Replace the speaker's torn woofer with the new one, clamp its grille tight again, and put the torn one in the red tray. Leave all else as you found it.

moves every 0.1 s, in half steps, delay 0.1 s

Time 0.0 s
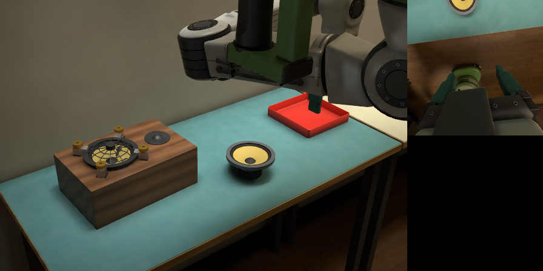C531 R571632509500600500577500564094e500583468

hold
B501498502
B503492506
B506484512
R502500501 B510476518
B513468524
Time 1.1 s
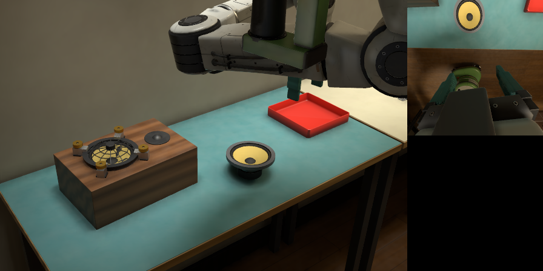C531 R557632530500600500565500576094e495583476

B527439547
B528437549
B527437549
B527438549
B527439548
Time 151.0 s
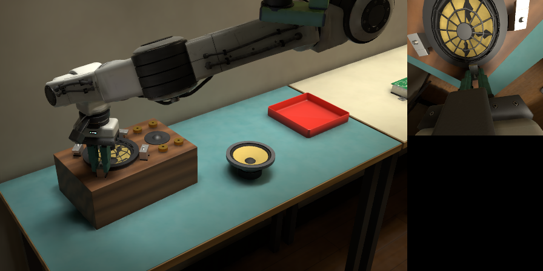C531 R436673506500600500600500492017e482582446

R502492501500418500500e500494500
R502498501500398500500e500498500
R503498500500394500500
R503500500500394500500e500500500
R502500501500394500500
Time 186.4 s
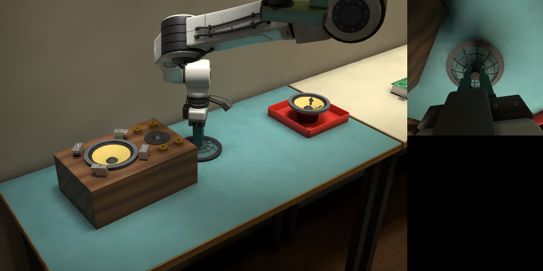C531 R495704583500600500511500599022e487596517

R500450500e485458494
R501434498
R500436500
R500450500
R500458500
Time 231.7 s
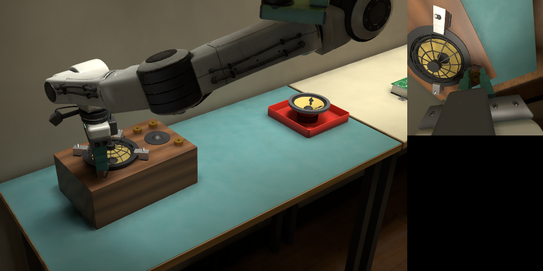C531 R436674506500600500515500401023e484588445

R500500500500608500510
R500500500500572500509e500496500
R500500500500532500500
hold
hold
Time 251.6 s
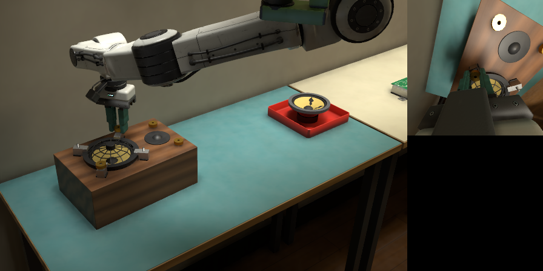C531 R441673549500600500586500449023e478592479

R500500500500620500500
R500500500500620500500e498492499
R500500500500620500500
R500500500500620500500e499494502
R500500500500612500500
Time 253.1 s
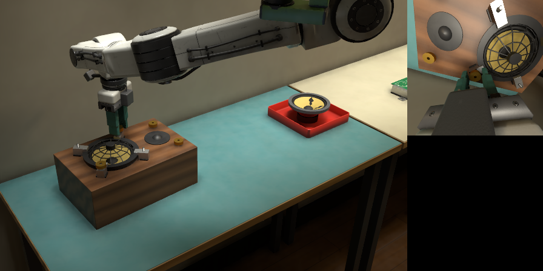C531 R441674549500600500472500404032e478590480

R501500498500392500500e501498496
R500500500500388500500
R500498503500386500500
R502498501500386500500e501504498
R501498498500386500500
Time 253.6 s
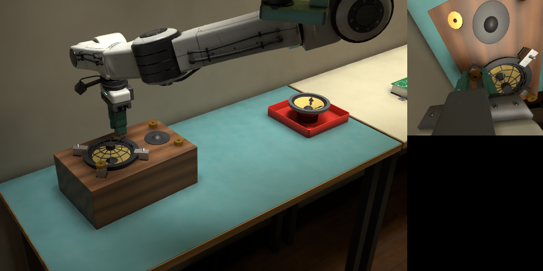C531 R441674549500600500567500426032e478591479

R500498500500386500500
R502500501500386500500e502504501
R500500500500386500500
R500498500500386500500e500502500
R500500500500386500500
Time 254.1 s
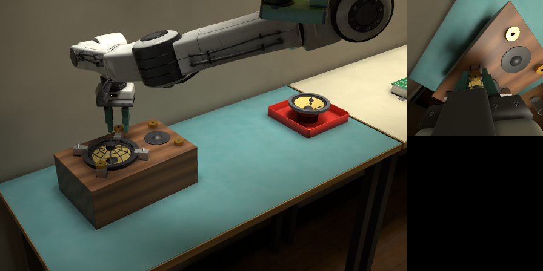C531 R441674549500600500598500521032e478592479

R500498500500388500500
R500498500500388500500e502502497
R502500501500386500500
R502500501500386500500
R503500500501386498500e501506498
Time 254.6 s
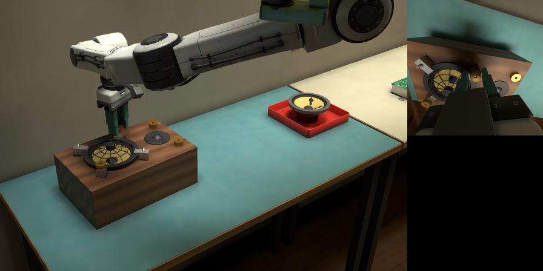C531 R441674550500600500531500595032e479595479

R500498497500386500500
R500498500500386500500
R500500500500386500500e503508500
R500500500500386500500
R500498500500388500500
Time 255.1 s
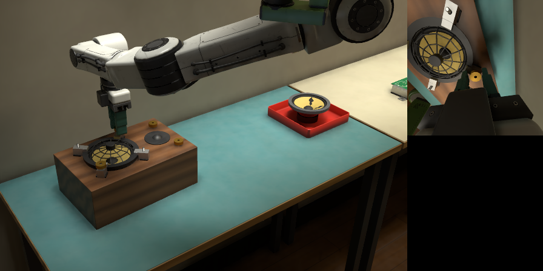C531 R441673549500600500433500574032e479596479

R502500501500388500500e503508500
R500498500500386500500
R500498500500386500500
R501500498500394500484e504508498
R500500500500428500500
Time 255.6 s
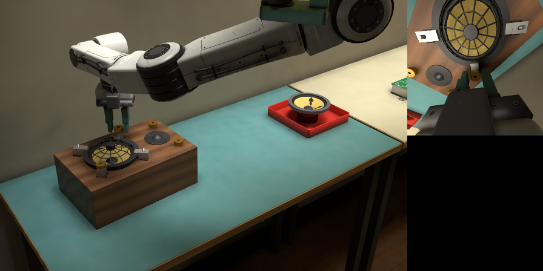C531 R441674549500600500402500482032e480599478

R500498500500468500500
R502500501500490500500
R500500500500506500500
R500500500500550500500
R500500500500594500500e497488498
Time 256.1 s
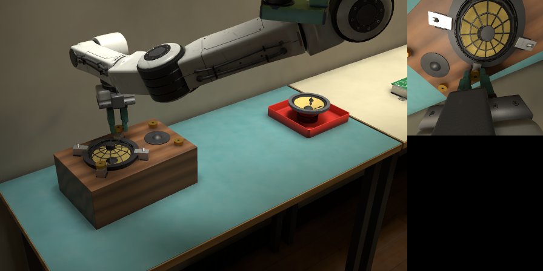C531 R441673549500600500402500482023e480599479

R500500500500614500500
R500500500500618500490
R500500500502618501500e496488499
R500500500502620501500
R500500500500620500500
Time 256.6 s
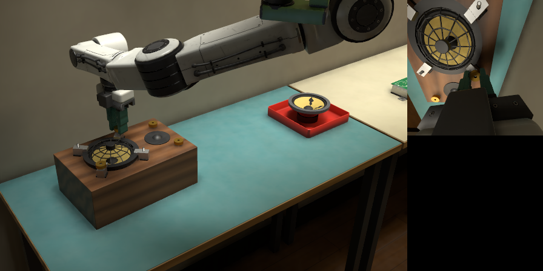C531 R441673549500600500437500578023e479596479

R500500500500620500500e497490500
R500500500500618500500
R500500500500618500500
R500500500502620501500e497492498
R500500500502620501500
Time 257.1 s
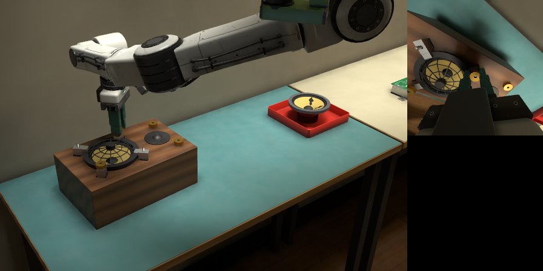C531 R441674549500600500540500592023e479594479

R501500498500620500500
R501500498500618500500e498492499
R500500500500618500500
R500500500500620500500e498490503
R500500500500620500500
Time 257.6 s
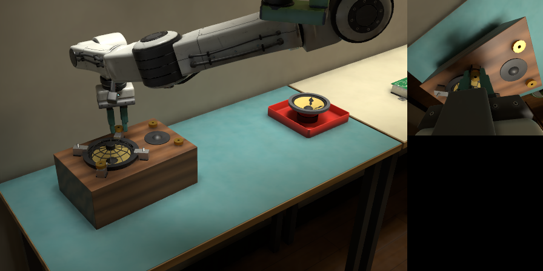C531 R441674550500600500600500507023e478592479

R501500498500620500500
R501500498502618501500e497492498
R500500500500618500500
R500500500500620500500
R500500500502620501500e498496499
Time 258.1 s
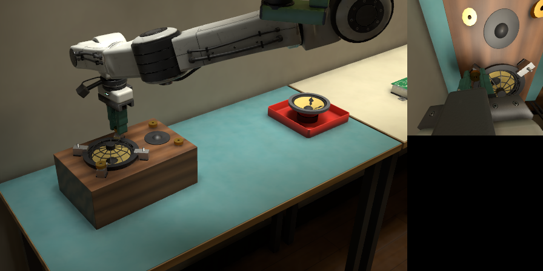C531 R441674550500600500552500414023e478591480

R500500500500620500500
R500500500500620500500
R500500500502618501500e498496499
R500500500502612501510
R500500500500574500509
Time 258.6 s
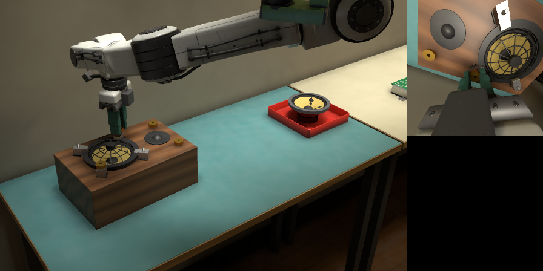C531 R441674549500600500449500414023e477590480

R500500500500534500500
hold
hold
hold
hold
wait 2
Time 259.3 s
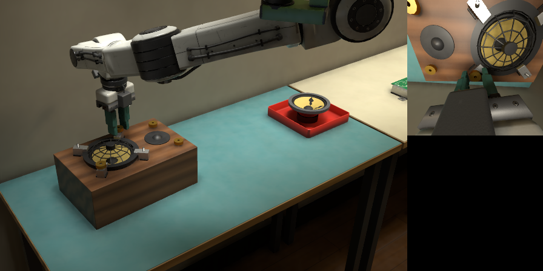C531 R441674549500600500437500422032e477590480

R500498500500454500500
R500498500500406500500e499498502
R501500498500386500500
R500500500500386500500
R500500500500386500500e501504498
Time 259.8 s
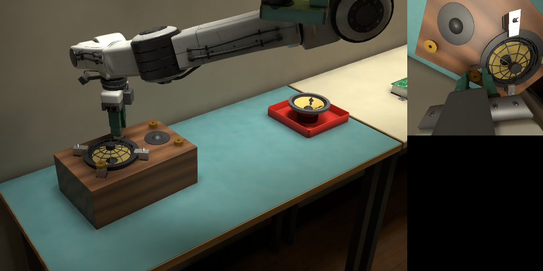C531 R441674549500600500507500400032e478591480

R500500500500386500500
R502498501500386500500e501502498
R503498500500386500500
R500498500500386500500e500502500
R500500500500386500500
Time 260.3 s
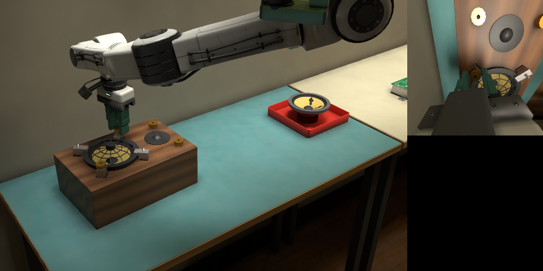C531 R441674549500600500590500456032e478591479

R500500500500384500500
R501500498500384500500e501502498
R500498500500386500500
R502498501500386500500
R502500501501386498500e500506503
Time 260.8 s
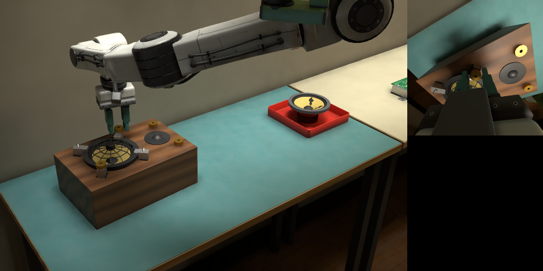C531 R441674549500600500582500557032e478593479

R500500500500386500500
R500500500500386500500
R502500501500386500500e503508500
R500498500500384500500
R500498500500384500500e502504497
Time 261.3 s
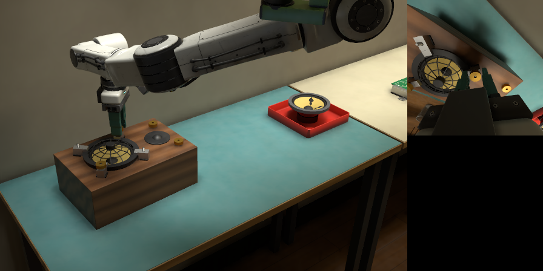C531 R441674550500600500492500600032e479595479

R501500498501386498500
R500500500500386500500
R500500500500386500500e503508500
R500498500500386500500
R501498498500386500500e501506498
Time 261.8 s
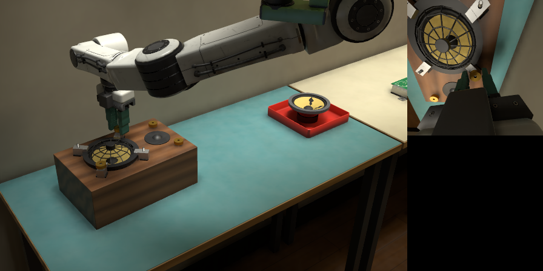C531 R441674549500600500409500542032e480597479

R502500501500392500484
R500500500500428500500
R500500500500468500500
R500498500500490500500
R500498500500506500500
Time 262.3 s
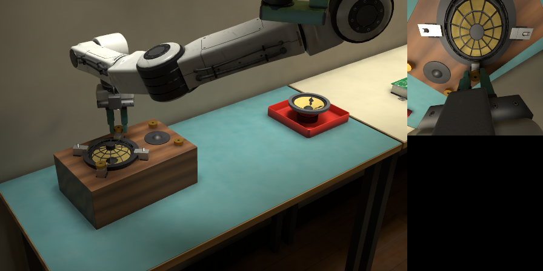C531 R441674549500600500401500488023e480599479

R500498500500548500500e497490500
R500498500500590500500
R500498500500610500490
R500498500500614500500e496486499
R500498500500614500500
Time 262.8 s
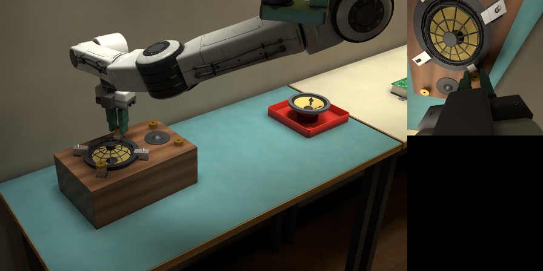C531 R441674549500600500420500559023e480597479

R500498500500614500500
R500498500500614500500e497490500
R500498500500616500500
R500498500500616500500
R500498500502614501500e497490498
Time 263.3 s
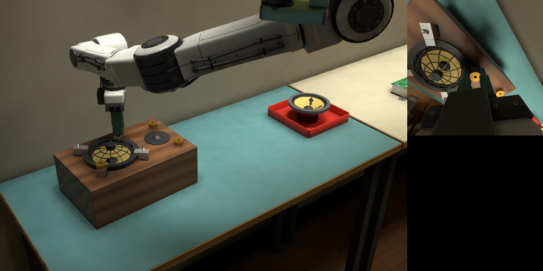C531 R441674549500600500512500599023e479595479

R500498500502614501500
R501498498500614500500
R500498500500614500500e498490499
R500498500500616500500
R500498500500616500500
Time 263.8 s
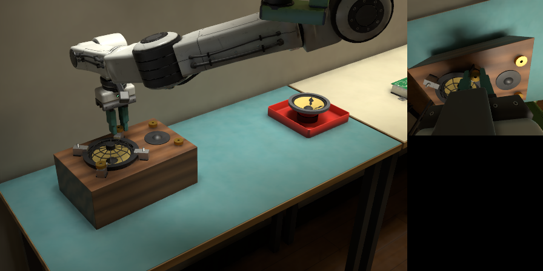C531 R441674550500600500592500539023e478593479

R501498498500614500500e497492500
R501498498500614500500
R500498500500614500500
R500498500500614500500e499496502
R500498500500616500500
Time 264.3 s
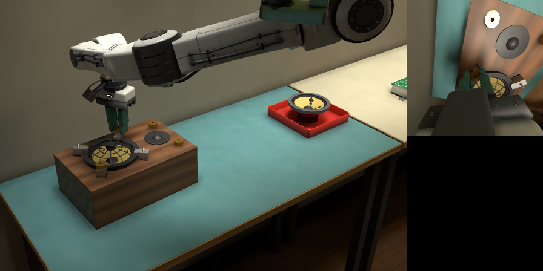C531 R441674550500600500580500439023e478592480

R500498500500616500500e498488499
R500498500500614500500
R500498500502614501500
R500498500502614501500e498496499
R500498500500614500500
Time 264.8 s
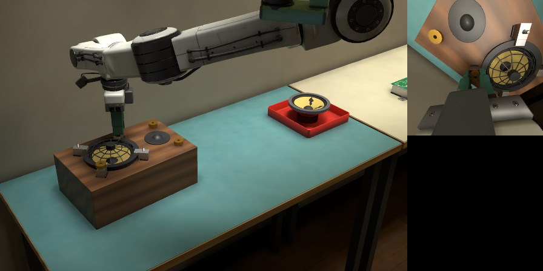C531 R441674549500600500487500401023e477590480

R500498500500608500510
R500498500500572500509
R500498500500532500500
R500498500500510500500e500494497
Re498490499
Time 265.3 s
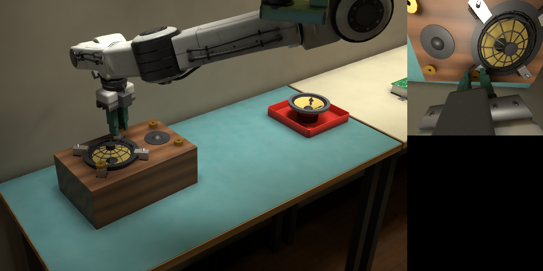C531 R441674549500600500437500423032e477590480

hold
hold
hold
hold
R500500500500452500500
R500500500500406500500
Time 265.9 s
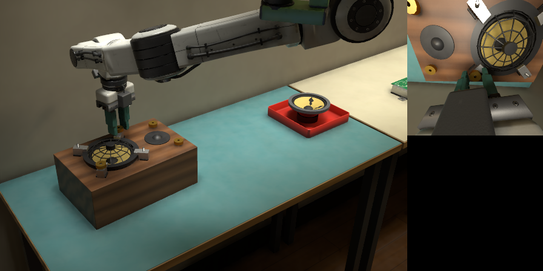C531 R441674550500600500447500415032e477589480

R500500500500388500500e501504498
R500498500500386500500
R501498498500384500500e500502500
R501498498500384500500
R500500500500386500500e501502498
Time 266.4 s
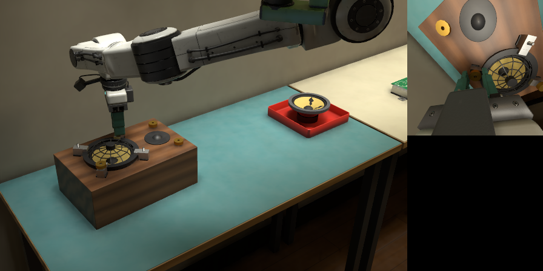C531 R441674549500600500547500412032e478591479

R502500501500386500500
R502498501500386500500
R502500501500386500500e502502497
R500500500500384500500
R500498500500384500500
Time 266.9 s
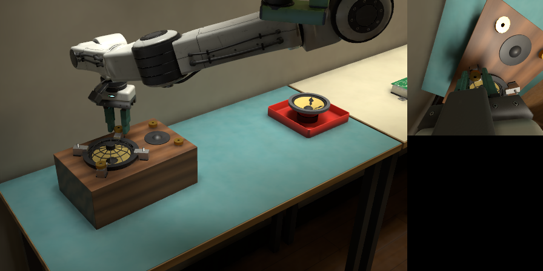C531 R441674550500600500600500497032e478592479

R501500498500386500500e501504498
R500500500500386500500
R500500500500386500500
R500500500501386498500e500508503
R502498501501384498500
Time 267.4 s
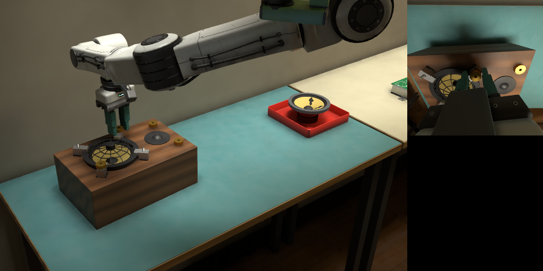C531 R441674549500600500552500585032e479594479

R500498500500384500500e500502500
R500500500500386500500
R500498500500386500500
R501498498500386500500e503508500
R500500500500386500500
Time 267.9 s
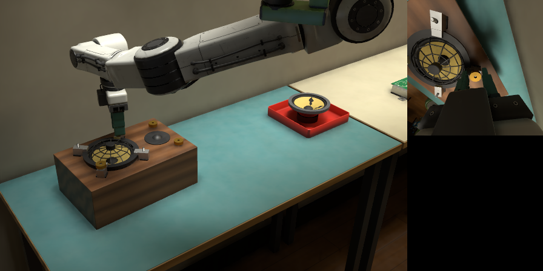C531 R441674549500600500451500587032e479596479

R500500500500384500500e502506501
R502500501501384498500
R500498500500386500500
R501500498500392500484e503508500
R502500501500428500500
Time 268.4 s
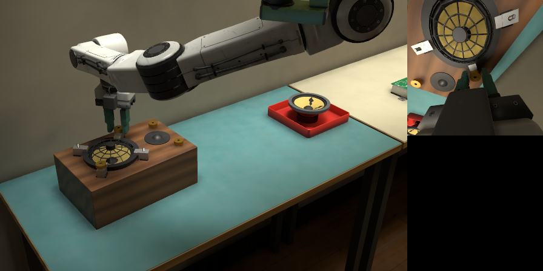C531 R441674549500600500400500502032e480598479

R500498500500468500500
hold
R501498498500506500500
R501500498500546500500
R500500500500590500500e496490502
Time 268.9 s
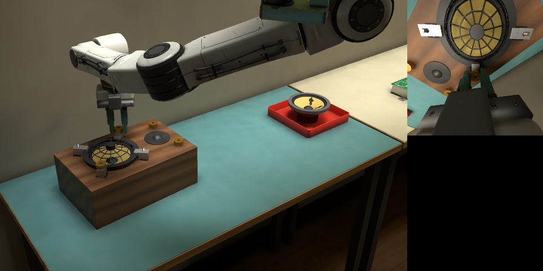C531 R441674549500600500400500501024e480598478

R500500500500610500500
R500500500500614500500
R500500500500616500490e496490502
R500500500500616500500
R500500500500614500500
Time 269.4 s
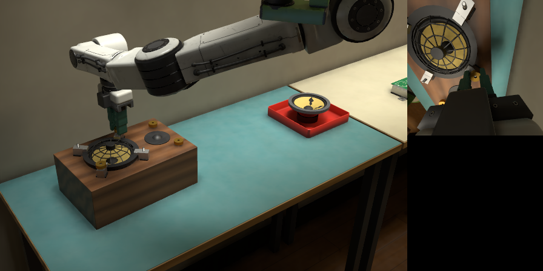C531 R441674549500600500450500587023e479596479

R500500500500614500500e497490500
R500500500500614500500
R501500498502616501500e496490499
R501500498502616501500
R501500498500614500500
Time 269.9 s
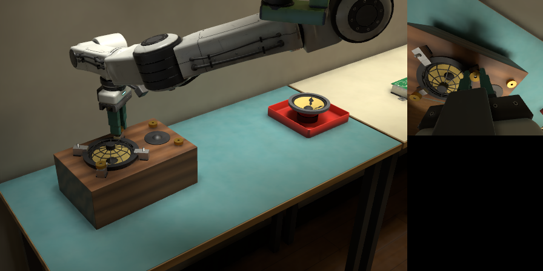C531 R441674550500600500551500586023e478594479

R501500498500614500500e497490500
R501500498500616500500
R501500498500616500500
R501500498500614500500
R501500498500614500500e498492499
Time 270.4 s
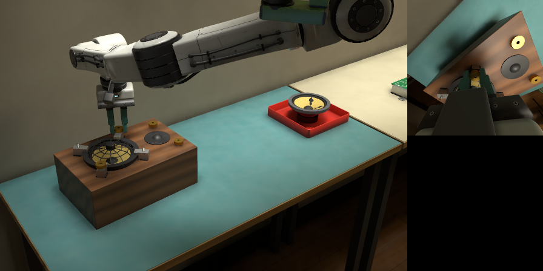C531 R441674550500600500600500498023e478593479

R501500498500614500500
R501500498500614500500
R501500498500616500500e500492497
R500500500502616501500
R500500500502614501500
